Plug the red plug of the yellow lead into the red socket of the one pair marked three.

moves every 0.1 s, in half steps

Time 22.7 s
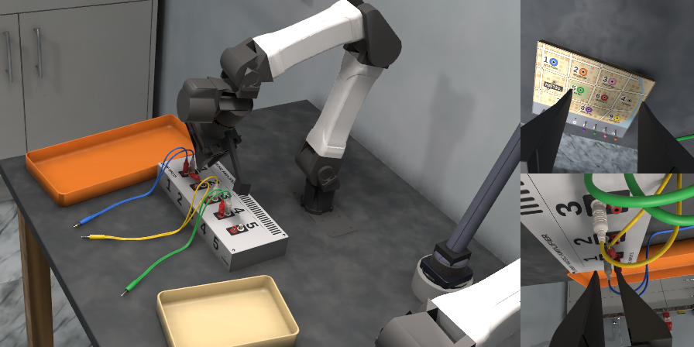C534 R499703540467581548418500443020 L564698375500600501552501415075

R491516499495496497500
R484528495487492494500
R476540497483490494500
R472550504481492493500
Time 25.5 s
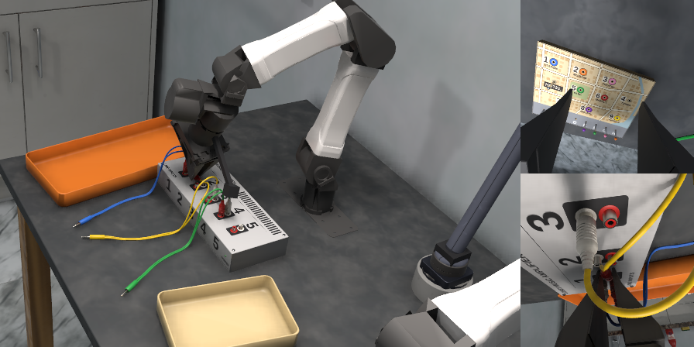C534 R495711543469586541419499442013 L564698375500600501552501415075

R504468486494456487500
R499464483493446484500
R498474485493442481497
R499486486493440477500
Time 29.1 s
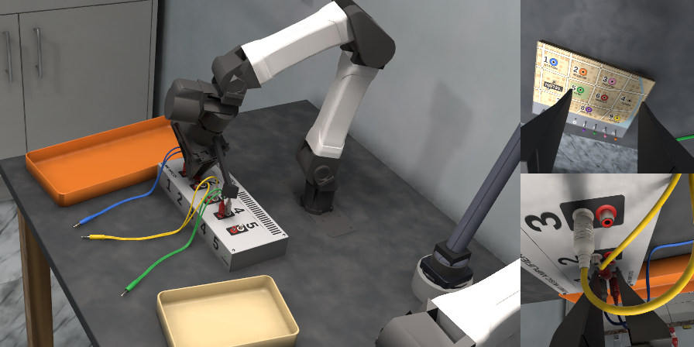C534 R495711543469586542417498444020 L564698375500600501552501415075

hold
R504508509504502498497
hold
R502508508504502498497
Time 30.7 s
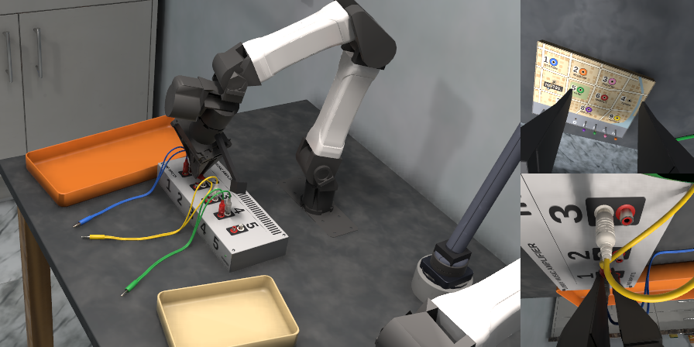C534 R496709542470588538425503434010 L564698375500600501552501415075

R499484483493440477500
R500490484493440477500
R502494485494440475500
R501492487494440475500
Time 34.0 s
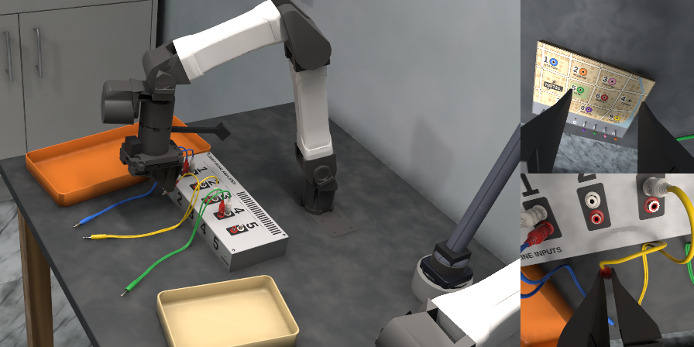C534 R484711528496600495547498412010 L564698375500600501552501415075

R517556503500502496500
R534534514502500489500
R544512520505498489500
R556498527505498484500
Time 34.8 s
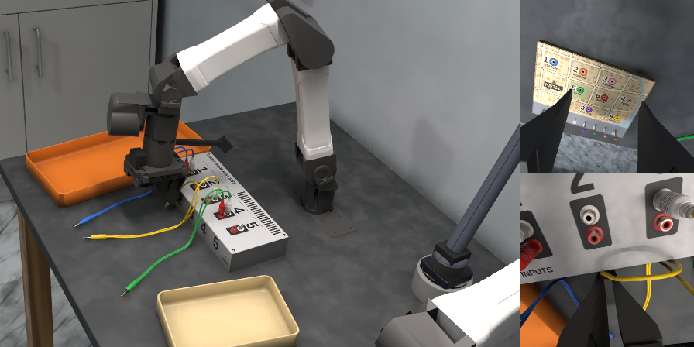C534 R487717530494600495548498412010 L564698375500600501552501415075

R579490532511500470500
R587488534512500465500
R594486538514500462500
R600484540515502460500
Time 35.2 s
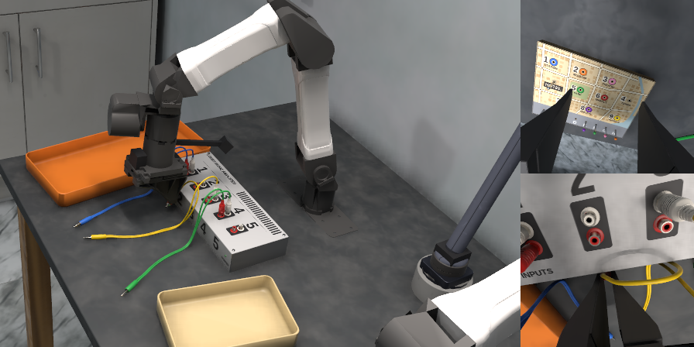C534 R487717530495600495548498412010 L564698375500600501552501415075

R602484541516502458500
hold
hold
hold
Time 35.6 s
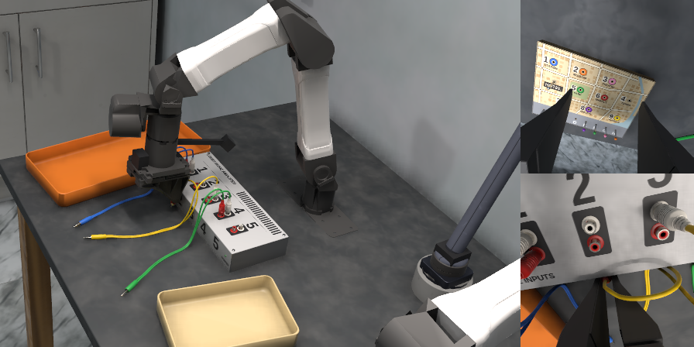C534 R489717531497600496548498412010 L564698375500600501552501415075

hold
hold
R563482519510502471495
R540478508508504475495
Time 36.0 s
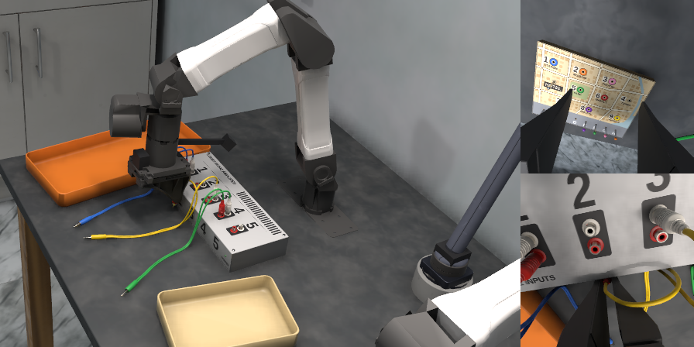C534 R489717531498600496548498412010 L564698375500600501552501415075

R527462505513504475495
R519444504518504471500
R519432507523504465500
R521428504527504463500
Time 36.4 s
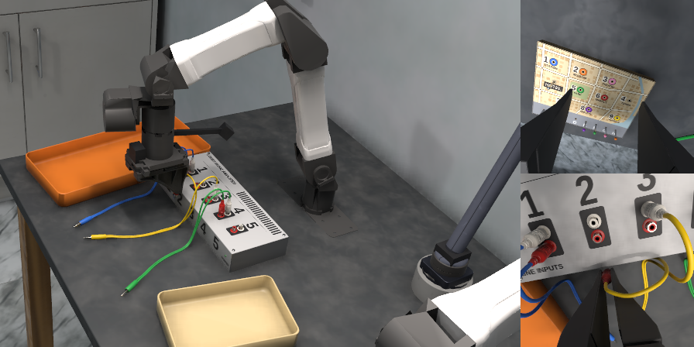C534 R489711530505600500547497412010 L564698375500600501552501415075

R533438496526504464500
R550452491522504467500
R569466490519502472500
R573474491516502477500
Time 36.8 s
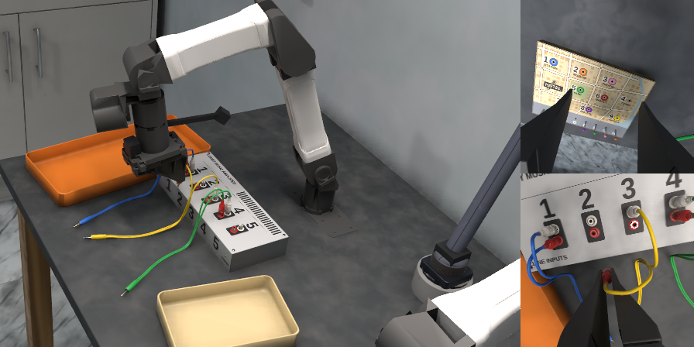C534 R492703528517598508547500411010 L564698375500600501552501415075

R561480492
R544486496508502491500
hold
hold
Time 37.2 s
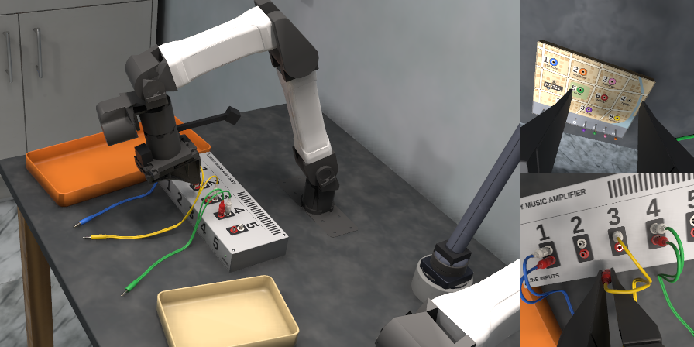C534 R498702527524596512547500412010 L564698375500600501552501415075

R511490502
hold
hold
R510494499501500503500
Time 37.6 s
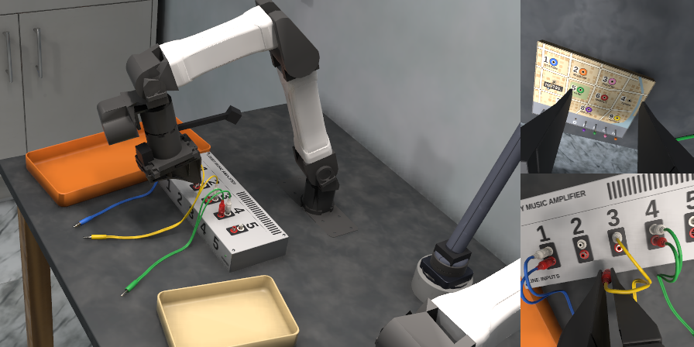C534 R498702527524596512546500411010 L564698375500600501552501415075

R512496496500500504500
R520498491497502505500
R524500487
R527500486495502504500
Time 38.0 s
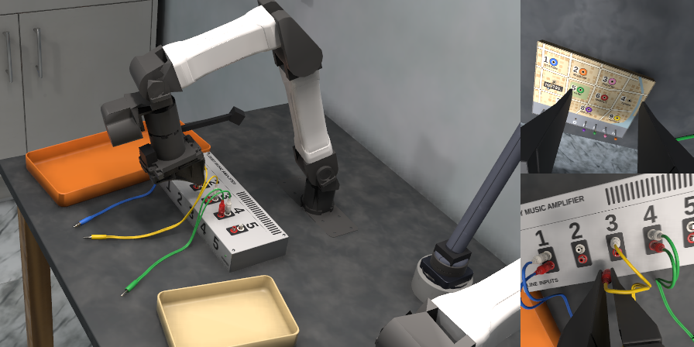C534 R500702527524596512547500412010 L564698375500600501552501415075

R529502487
R525504489
R521506492
R514504492
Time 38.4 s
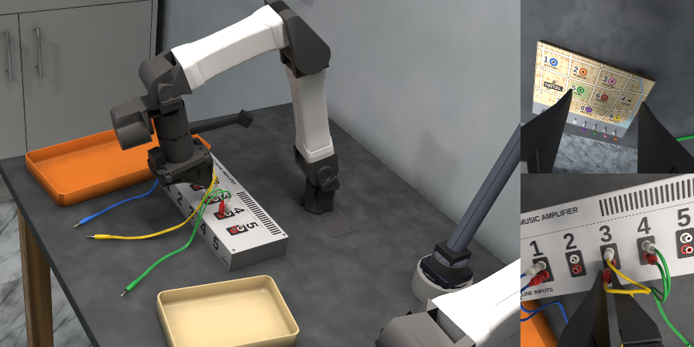C534 R504703526524596512547499412010 L564698375500600501552501415075

R510500492498502503500
hold
hold
hold
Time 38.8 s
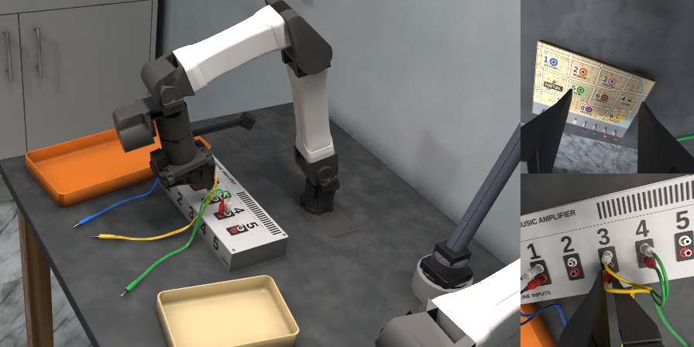C534 R505704526524596512547499411010 L564698375500600501552501415075

hold
R506504494499500497500
R506512494500500493500
R503516495501500491500
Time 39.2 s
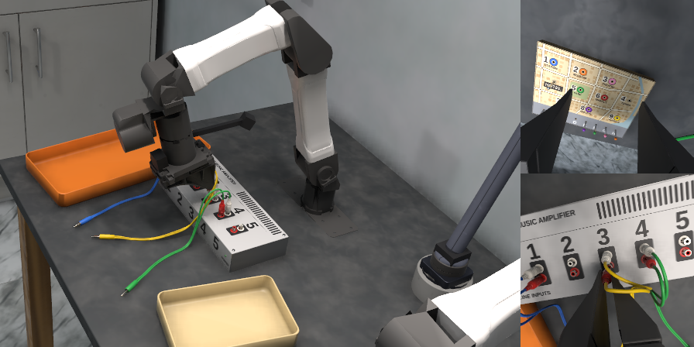C534 R505704526524596512546499411010 L564698375500600501552501415075

R503522495
R502524497502500489500
R500524496502500492500
R498520496501498498500
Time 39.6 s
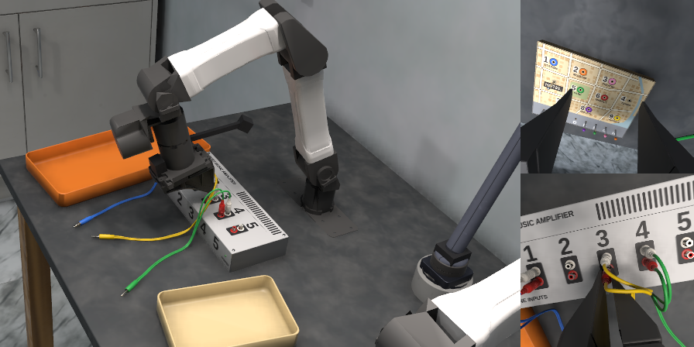C534 R505706526527595513546499411010 L564698375500600501552501415075

R493518496499496506500
R491520495498496511500
R488524493497496512500
R485518493497496512500
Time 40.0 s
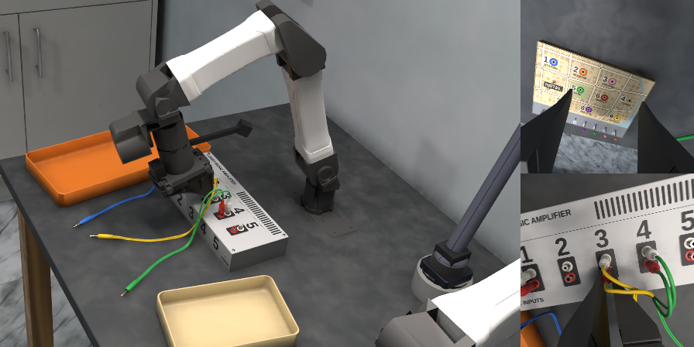C534 R505708526527595513547499412010 L564698375500600501552501415075

hold
hold
hold
hold
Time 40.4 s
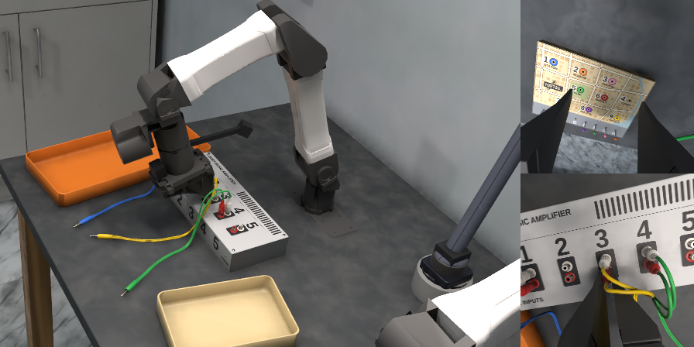C534 R505708526526596513547499412010 L564698375500600501552501415075

hold
R484522492497496510500
R477532491495496511500
R462554482492496516500
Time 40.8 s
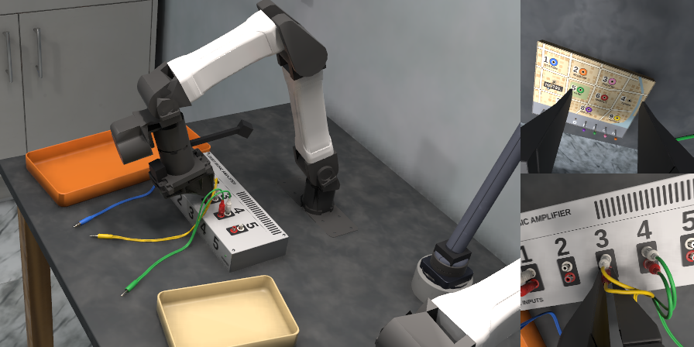C534 R505708526526596513547499412010 L564698375500600501552501415075

R445578471489496522500
R428598464485496528500
R413614459484496535500
R411614458
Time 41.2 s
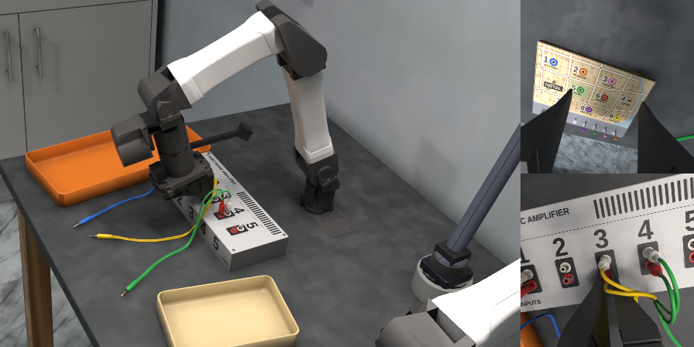C534 R504710525525596513547499412010 L564698375500600501552501415075

R416604461
R439578470488498523500
R468548483494498513500
R495516497500496500500
R515490509505496491500
R522484511506496490500
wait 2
R510496503504496493500
R503504502502496497510
R502508501501496498506
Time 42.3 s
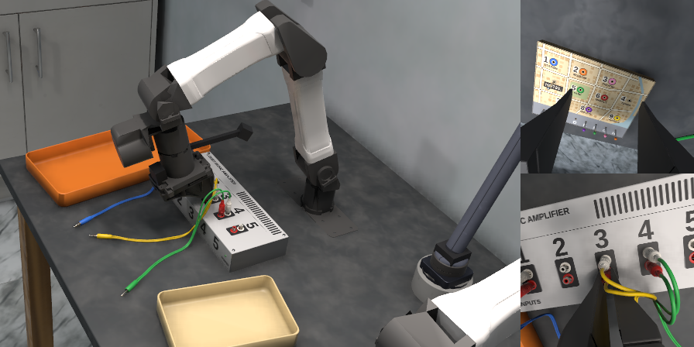C534 R505710526526596514548500412010 L564698375500600501552501415075

R502506501501496498511
R499498497
R498486496
R498468496500498500500
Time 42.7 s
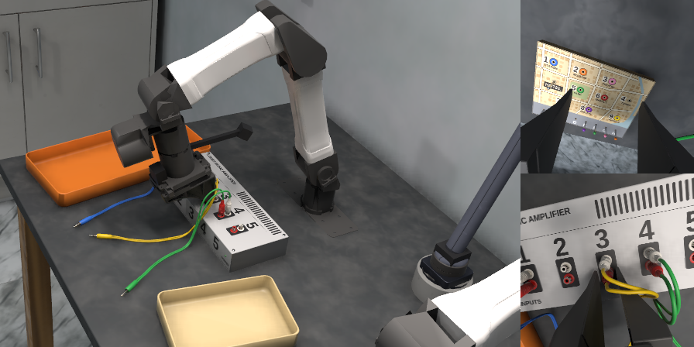C534 R505709526526596514548500412021 L564698375500600501552501415075

R496448495498498503504
R494432494497498510500
R496418495493498515513
R497402493489498526500
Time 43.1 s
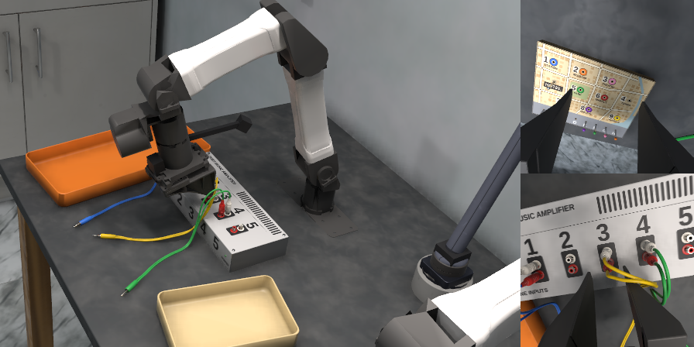C534 R503704525523596513548500412038 L564698375500600501552501415075

R497392493485498536509
R499392495483498539500
R502402497484498537504
R503424499489498530500
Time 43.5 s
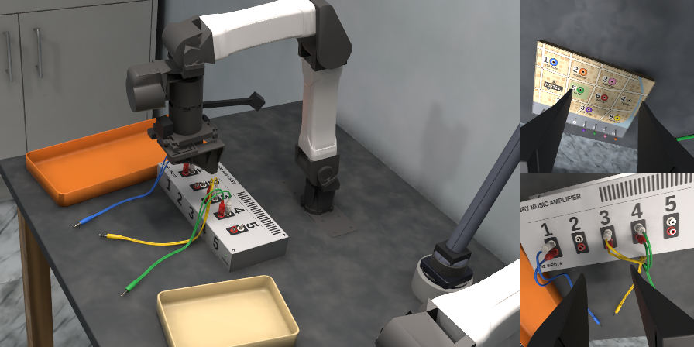C534 R502689524505600505548502412051 L564698375500600501552501415075

R501448498492498521500
R501468498
hold
hold
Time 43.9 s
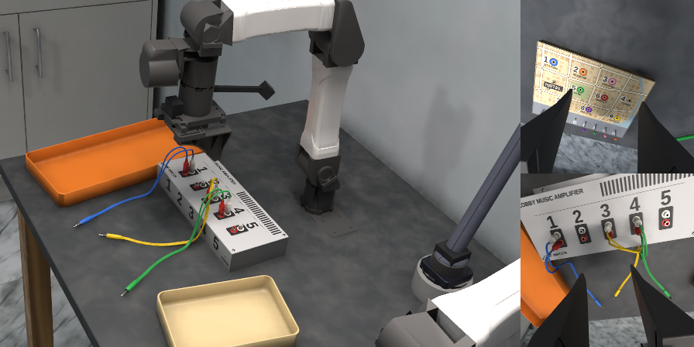C534 R502684524498600502548503412051 L564698375500600501552501415075

hold
hold
hold
hold
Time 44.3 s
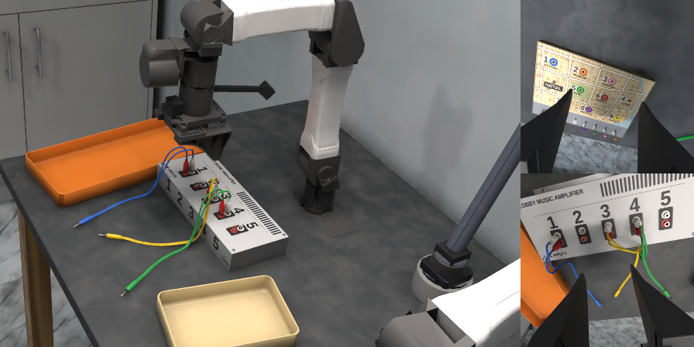C534 R502684525498600502548503412051 L564698375500600501552501415075

hold
hold
hold
hold
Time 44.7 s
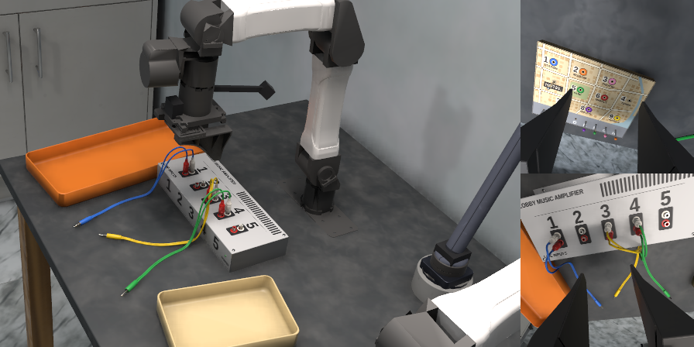C534 R502684524498600502548503412051 L564698375500600501552501415075

done
